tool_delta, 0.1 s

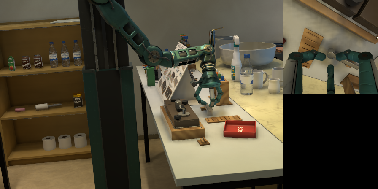R 274 507 1604, 0 100 0, -2 0 100, 31, tips 0 -24 136, 21 12 136, -21 12 136. Base. Camera 1373, -2 26 97, 100 7 0

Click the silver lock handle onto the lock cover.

R499503522500500500500t500500500i500500500m500499500
